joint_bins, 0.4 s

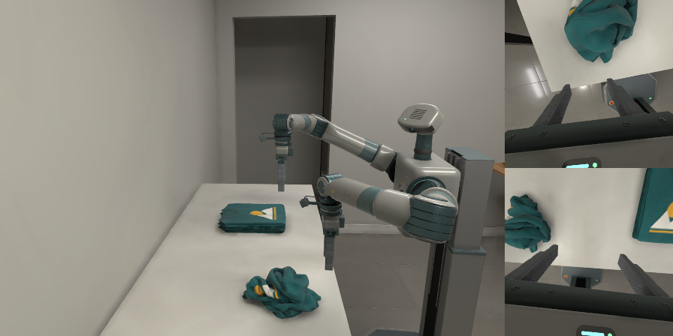R joints 114 12 -90 81 -67 98 -110, 603 6 346, 0 0 -100, 0 -100 0, 128. L joints 131 69 -122 131 105 -87 58, 427 366 201, 0 1 -100, 0 -100 -1, 76. Torso joints 655. Base. Camera 519 1470 819, 14 -95 -27, -99 -14 -1

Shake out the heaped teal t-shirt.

128 128 128 128 128 128 128 255 94 101 124 129 101 159 156 130 129 128 128 128
